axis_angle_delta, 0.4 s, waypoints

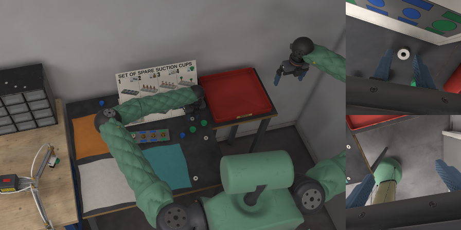R 600 -433 1269, 0 0 -100, 0 -100 0, 110. L 760 -63 875, 0 0 -100, 9 -100 0, 37. Base. Camera -329 409 2602, 54 -18 -82, -26 -96 4

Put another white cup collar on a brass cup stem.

right position: 0.0 -0.1 0.0; rotation: 0.59 0.80 -0.09 0.1
left position: 0.0 -0.1 -0.9; rotation: 0.07 -1.00 0.06 0.1
base: 0.0 0.0 0.0
